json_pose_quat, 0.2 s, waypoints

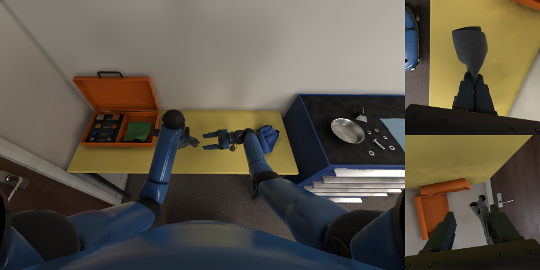R 549 -16 119, 0 96 -27, -100 0 0, 60. L 518 100 202, 25 0 -97, 97 0 25, 7. Base. Head 0 57. Camera 100 0 887, 54 0 -84, 0 -100 0
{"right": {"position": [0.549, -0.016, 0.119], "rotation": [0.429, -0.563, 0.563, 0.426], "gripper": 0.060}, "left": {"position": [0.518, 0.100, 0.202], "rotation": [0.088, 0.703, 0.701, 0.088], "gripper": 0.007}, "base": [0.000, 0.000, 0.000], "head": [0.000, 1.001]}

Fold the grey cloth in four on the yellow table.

{"right": {"position": [0.547, -0.011, 0.114], "rotation": [0.429, -0.564, 0.563, 0.426], "gripper": 0.050}, "left": {"position": [0.508, 0.101, 0.201], "rotation": [0.088, 0.703, 0.701, 0.087], "gripper": 0.000}}
